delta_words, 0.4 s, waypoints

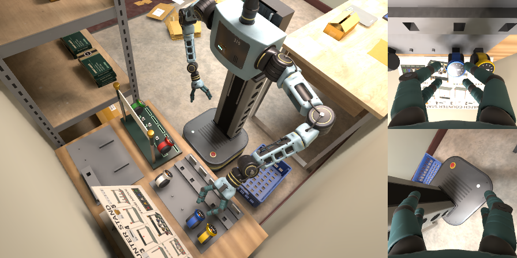R 170 1317 1067, 34 79 -51, -89 45 11, 112, tips 19 -66 131, 19 66 131, -19 66 131, -19 -66 131. L 132 940 240, -63 59 -51, 63 0 -78, 39, tips 19 28 131, 19 -28 131, -19 -28 131, -19 28 131. Base. Camera 1880, 8 85 52, 100 -9 0

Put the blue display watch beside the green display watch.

R right 0 tipaway 0t500500500i500500500m500500500r500500500 L left 14 down 14 near 23 ccw 1 open 1t500500500i500499500m500500500r500500500 B500500500
